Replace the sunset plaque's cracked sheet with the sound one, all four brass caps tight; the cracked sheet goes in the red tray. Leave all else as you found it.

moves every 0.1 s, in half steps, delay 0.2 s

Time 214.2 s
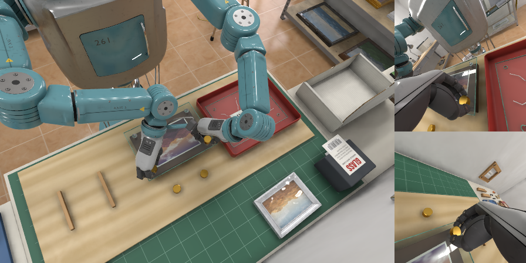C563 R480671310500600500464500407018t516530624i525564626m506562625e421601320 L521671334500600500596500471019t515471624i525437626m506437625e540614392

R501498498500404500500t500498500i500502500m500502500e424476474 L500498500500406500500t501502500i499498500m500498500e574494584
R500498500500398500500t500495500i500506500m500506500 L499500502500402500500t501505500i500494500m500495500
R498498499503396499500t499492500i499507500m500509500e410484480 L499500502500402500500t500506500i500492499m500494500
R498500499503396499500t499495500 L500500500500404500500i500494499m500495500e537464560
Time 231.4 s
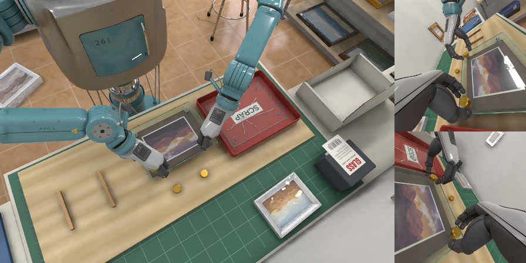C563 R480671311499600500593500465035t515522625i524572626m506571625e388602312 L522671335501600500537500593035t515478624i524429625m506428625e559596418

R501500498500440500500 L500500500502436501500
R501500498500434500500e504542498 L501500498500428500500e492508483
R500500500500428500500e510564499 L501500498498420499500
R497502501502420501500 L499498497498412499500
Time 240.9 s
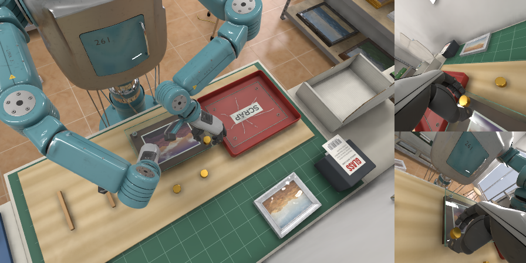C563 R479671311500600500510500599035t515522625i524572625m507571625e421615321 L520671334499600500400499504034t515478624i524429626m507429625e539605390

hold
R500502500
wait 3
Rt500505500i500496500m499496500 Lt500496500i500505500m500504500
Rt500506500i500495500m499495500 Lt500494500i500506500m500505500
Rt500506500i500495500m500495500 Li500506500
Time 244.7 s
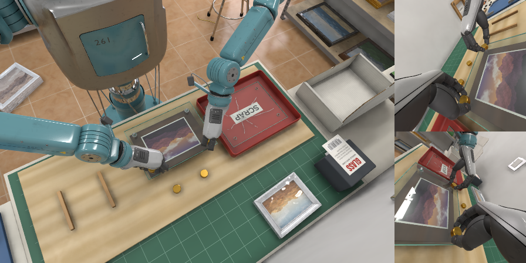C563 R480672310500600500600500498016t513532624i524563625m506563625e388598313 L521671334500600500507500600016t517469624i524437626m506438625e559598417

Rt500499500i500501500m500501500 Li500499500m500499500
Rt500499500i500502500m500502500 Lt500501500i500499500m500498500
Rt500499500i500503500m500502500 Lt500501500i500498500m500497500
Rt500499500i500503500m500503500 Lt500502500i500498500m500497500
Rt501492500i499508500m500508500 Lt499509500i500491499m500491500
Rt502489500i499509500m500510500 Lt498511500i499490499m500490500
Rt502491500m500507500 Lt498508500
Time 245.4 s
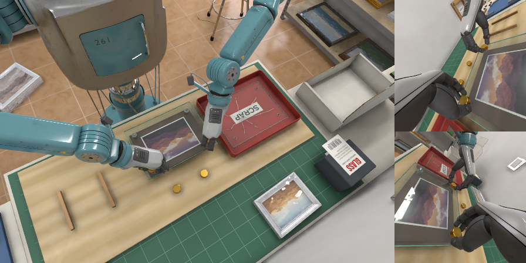C563 R480671310500600500600500497023t512528624i524566626m506567626e388598313 L521671335500600500508500600023t517472624i525434626m506435625e559597417

hold
Rt501499500
hold
hold
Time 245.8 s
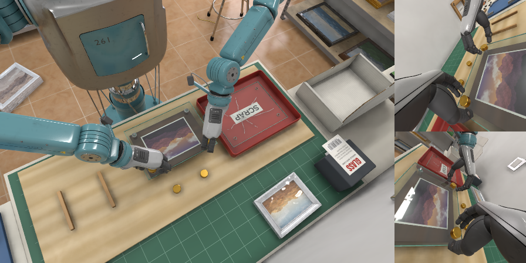C563 R480671310500600500600500497041t515518624i524575626m506575626e388598313 L521671335500600500508500600042t515482624i524425625m506425625e559597417

hold
R504478498500502500500t500499500i500501500m500501500 L499478494t500501500i500499500m500499500
R513458492500508500500 L496460483
R536458473500522500500 L495460449501504498500e476474463
R560478455500536500500 L493478415e458484432
R574500445499542502500 L492498395500504500500
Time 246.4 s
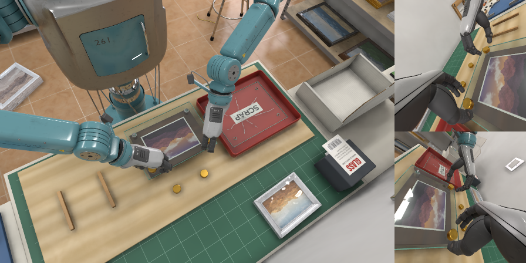C563 R481666309500600500600500493043t515518624i524575626m506576626e391595313 L521666332500600500508500600043t515482624i524424625m506424625e557594414

R571518449500538500500e583508511 L490518401500504500500
R549542465498526499500e566520509 L493544434
R526560481498516499500e542532506 L497560465498502499500
R510546492e519522503 L499546487
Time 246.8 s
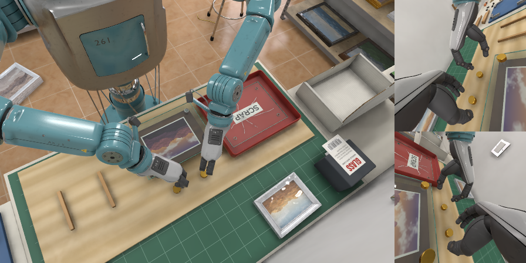C563 R496667299499600501594501467043t515518624i524576626m506576626e406596315 L519667312500600501511499599043t515482624i524424625m506424625e547598399

hold
L500502500
hold
hold
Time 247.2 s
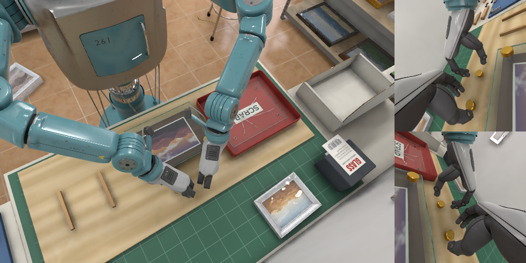C563 R498674297500600500593500462043t515518624i524576626m506576626e409599316 L519674309500600501512499599043t515482624i524424625m506424625e546602397

R500512500 L502512501
R501524503 L502522504499500502500
R501528503 L502526504
R502522501 L502522501
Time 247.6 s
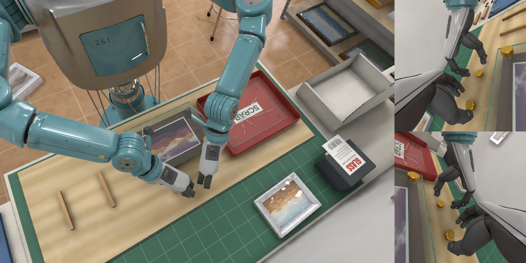C563 R498676297500600500593500462043t515518624i524576626m506576626e409600316 L519676309500600500512500599043t515482624i524424625m506424625e546603397

R501518498 L500520500
R500518500 L499518502
hold
hold
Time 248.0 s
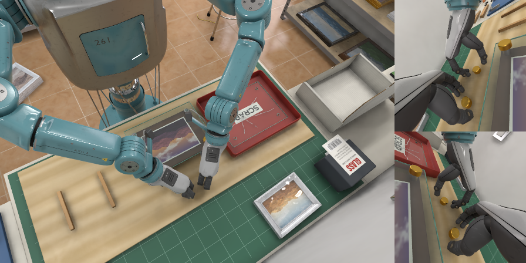C563 R498680297500600500593500462043t515518624i524576626m506576626e410603316 L519681310500600500512500599043t515482624i524424625m506424625e546606397

R500500500 L500500500
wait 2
Rt500506500i500494500m500494500 Lt500495500i500505500m500505500
hold
Ri500494500m500494500
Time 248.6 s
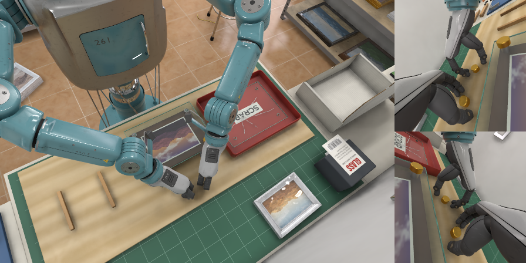C563 R498681298500600500593500462041t515519624i524575626m506575626e410603316 L519681310500600500512500599042t515482624i524425625m506425625e546606397

Rt500504500i500494500m500494500 Lt500496500i500504500m500505500
Rt500504500i500494500m500494500 Lt500496500i500504500
Rt500504500i500494500m500494500 Li500504500m500505500
Rt500505500i500493500m500494500 Lt500496500i500504500m500505500
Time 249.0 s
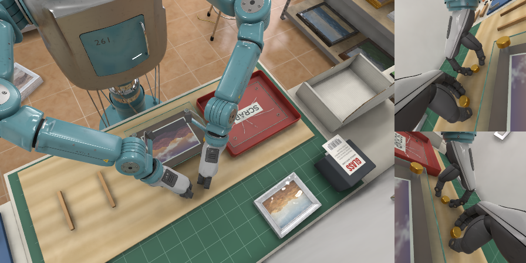C563 R498681298500600500593500462027t515525624i524566626m506566626e410603316 L519681310500600500512500599031t516477624i524431625m506432625e546606397

Rt500505500i500493500m500494500 Lt499496500i500504500m501505500
Rt500505500m500494500 Lt499496500i500504500m501505500
Rt501504499i500496499m500498499 Lt500495500i500504500m500505500
Rt501510497i499495497m500496497 Lt500498500i500504500m499500500
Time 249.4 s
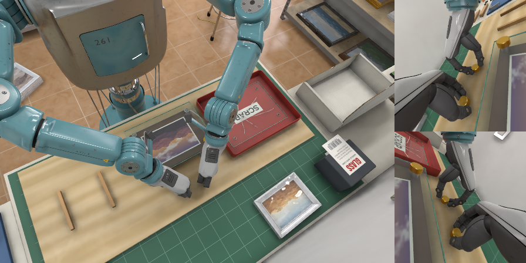C563 R498681298500600500593500462019t515527625i524561627m506561626e410603316 L519681310500600500512500599022t515473624i524436625m507437625e546606397

Rt502517495i498492497m500494496 Lt500500499i500505500m500499500
Rt502517495m500493497 Lt500495499i500501500m500503499
Rt502517495i498491497 Lt501489498i499503499m500506498
Ri499490497 Lt501486497i499504498m500507498
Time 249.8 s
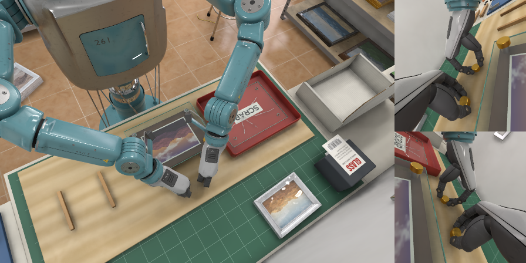C563 R498681298500600500593500462016t515529624i524561626m506560625e410603316 L519681310500600500512500599020t515473624i524438626m506438626e546606397

Lt501488497
R500488500 L500490500t501487497i499506498m500507498
R500468500 L500468500
R499452502500486500500 L499452502500492500500m499507497
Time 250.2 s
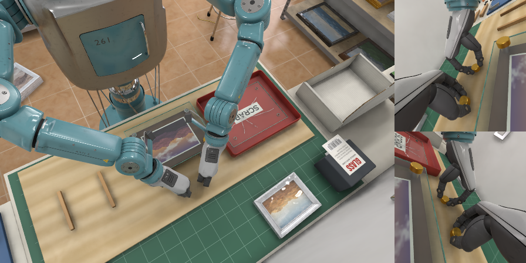C563 R498681298500600500593500462016t515529624i525561626m506560625e410603316 L519681310500600500512500599017t515471624i524438625m507439626e546606397

R497452505500462500500 L500450504500480500500t501487496e501460503
R494456506500442500500e472536492 L497454508500470500500e499456502
R492460512500426500500e478570493 L494458513501462498500t501486496
R483462515500414500500e496568500 L493462522501458498500t501485496i499507498m500507497
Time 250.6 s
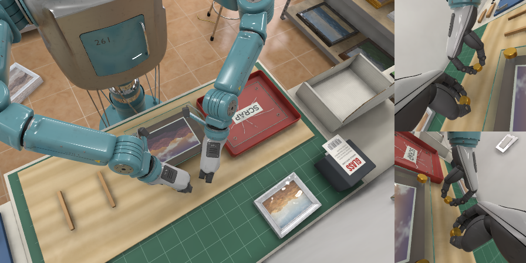C563 R497671299500600500599500485016t515529624i525561626m506560625e406603315 L519671311500600500499500600017t515471624i524438625m506439625e546598398

R472474529500406500500 L487472542500454500500t501484496i499508498m500508497
R462484547500402500500 L484484561500450500500
R453494558500402500500 L479494572500450500500t501484495
R449498560500400500500 L477498576500450500500
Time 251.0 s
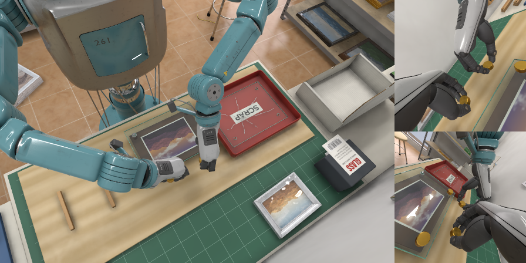C563 R492665305500600500588500548016t515529624i525561626m506560625e406614315 L516665319500600500467500594016t515470625i524438625m506440625e547592400

R449502560499400502500e529500507 L476500577500448500500e495486497
R451502561499400502500e531494508 L479500577500448500500e488486492
R451500561499400502500e531490508 L481502578502450501500e486490489
R451500561499400502500e526488507 L478502579502450501500
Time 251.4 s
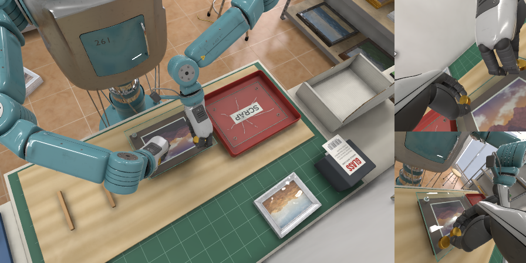C563 R481665317501600500535500594016t515529624i525561626m506560625e410615316 L512665335500600499435501576016t516470624i525438625m506440626e546589400

R451500561499400502500e524490506 L476502577503450499500
R449502560499402502500e520494506 L477502576503450499500
R454504553499414502500e517488504 L479504570503456499500
R462506544498430503500e512478503 L483506560502464501500
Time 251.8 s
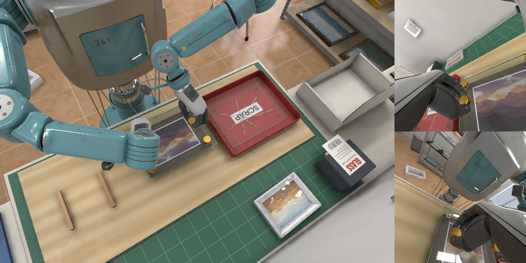C563 R471665330501600501465500594016t515529624i525561626m506560625e414613317 L507665351501600499413501549016t516470624i525438625m506440625e543589397

R470512535499458502500e503486499 L486514548502478501500
R478516526499484502500 L490518534
R486512515 L494514520
L497506508
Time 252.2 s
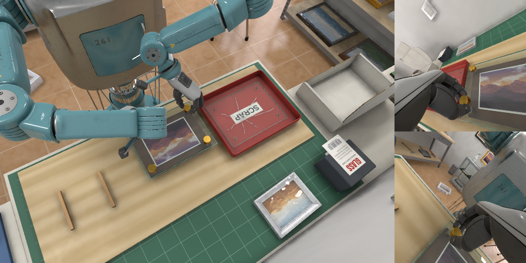C563 R464667337500600500436500577016t515529624i525561626m506560625e414611317 L504667361500600499406501533016t516470624i525438625m506440625e541591395

L499500502502500501500
hold
L500500500
R502502501 L500502500
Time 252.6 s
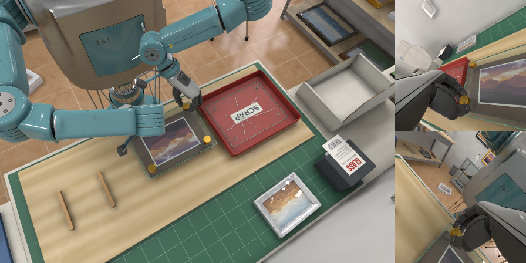C563 R463667338500600500436500577016t515529624i525561626m506560625e413611317 L504668362500600500406500533016t516470624i525438625m506440626e541591395

R502508501 L501508503
R501512503 L501510506
R499512502 L500512504
R500510500 L500510500
R500510500 L500510500i498509497
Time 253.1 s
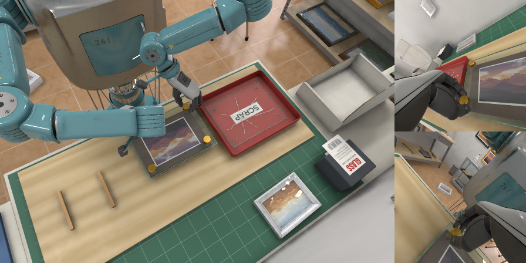C563 R463669338500600500436500577016t515529624i525561626m506560625e414613317 L504669363500600500406500533016t516470624i525438625m506440626e542593394

R500508500 L500510500
hold
hold
L500502500
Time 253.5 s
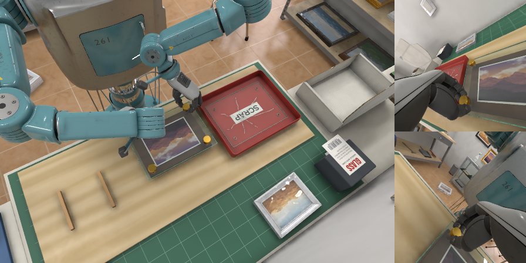C563 R463671338500600500436500577016t515529624i525561626m506560625e414613317 L504670363500600500406500533016t515471624i524439625m506440625e542593394

L500496500
Rt503516495i497490496 L501500498
L501504498
L500508500
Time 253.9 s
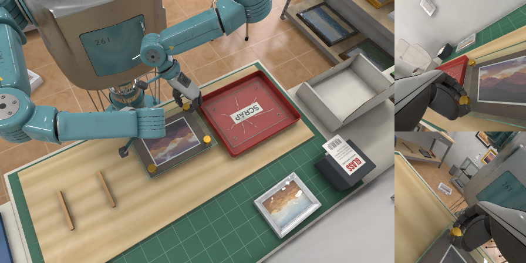C563 R463671338499600500436500577016t515529624i525561626m506560625e414613317 L504670363500600500406500533016t515471624i524439625m506440625e542593394

L500508500
L500506500
hold
hold
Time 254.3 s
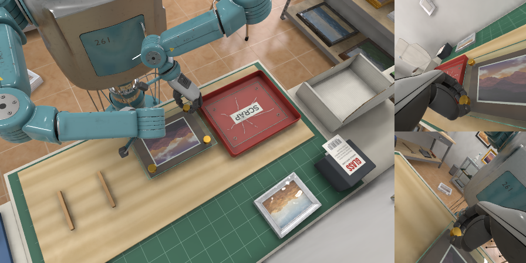C563 R463671338500600500436500577016t516529624i524561625m506560625e414613317 L504671363500600500406500533016t515470624i524438625m506440625e542594394

R501500498500526500500t503517495i498489497 L500502500500526500500
R501500498500556500500 L500502500500556500500t501483495i498509497e525482528
R501500498501582498500e435502482 L500502500500582500500
R500500500501600498500 L500502500502600501500
R498500499500610500500 L500502500502608501500e559474586
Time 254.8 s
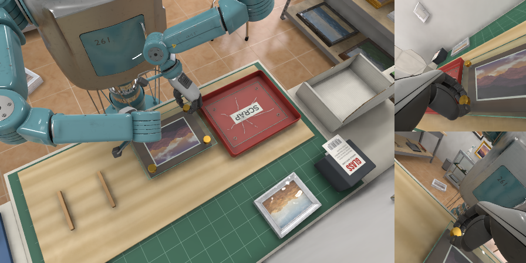C563 R463671338499600500458500591016t516529624i524561626m506560625e407614315 L504671363500600500417500556016t515470624i524438625m506440625e546591400

R498500499500610500500e399496490 L500502500500608500500e561492597
R500500500500606500500 L500500500500604500500e561524604
R500500500500604500500 L499502502502598501500e554532597
R499500502501600498500 L499502502502594501500
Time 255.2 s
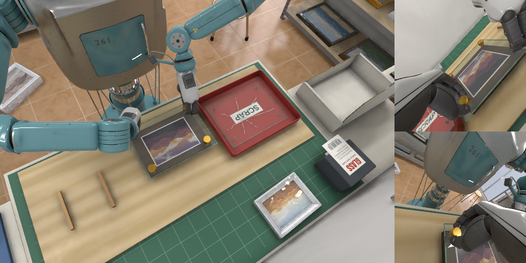C563 R463671338500600500533501594016t515529624i524561626m506560625e387613313 L504671362501600500478500598016t515470624i524438625m506440625e559590419

R499500502501594498500 L499502502501590503500
R499498502501574498500 L499502502499570502500
R499498502500548500500 L499500502499546502500
R499500502500532500500 L499500502502532501500
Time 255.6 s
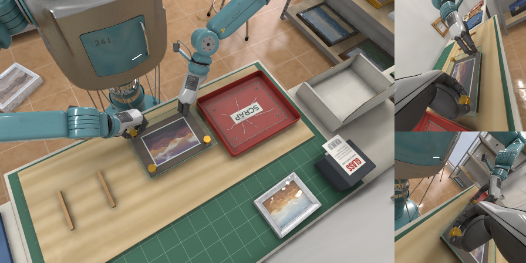C563 R464671338500600500586500552016t515529624i524561626m506560625e374609313 L504671362500600501542499591016t515470624i524438625m506440625e560585427

R501500503500526500500 L498502503502528501500e467450469
R500498504500526500500 L501502503500526500500e476468478
R501498503500526500500 L502500501500524500500e495500492
R501500503500526500500 L499500502501526498500
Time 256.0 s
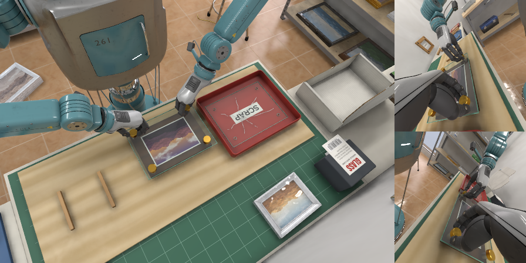C563 R464671338500600500596500529016t515529624i524560626m506560625e372608314 L504671362500600500563500578016t514470624i524438625m506440625e555576422

R499500502499538502500 L497502501501540498500
R499500502499554502500 L499502502500558500500e543618525
R499500502499568502500 L501500503501570503500
R499500502500580500500 L503502502502584501500
